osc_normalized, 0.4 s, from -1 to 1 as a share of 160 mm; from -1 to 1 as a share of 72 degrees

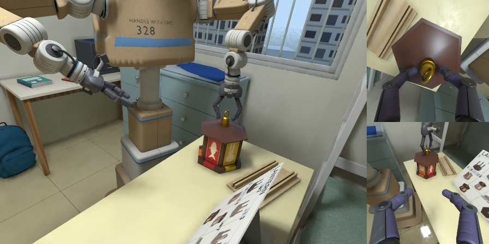R 293 -223 337, 17 80 -57, 98 -21 0, 62, tips 0 -40 146, 0 39 147. L 365 179 224, 1 1 -100, -72 -69 -1, 44, tips 0 31 146, 0 -30 147. Base. Camera 914 -453 597, -72 53 -45, 56 82 7

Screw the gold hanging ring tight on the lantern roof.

[0.000, 0.000, 0.000, 0.000, 0.000, 0.000, 0.01, 0.000, 0.000, 0.000, 0.000, 0.000, 0.000, 0.002, -0.001, -0.001, -0.007, -0.008, 0.630, 0.30, 0.000, 0.000, 0.000, 0.000, 0.000, 0.000, 0.000, 0.000, 0.000]
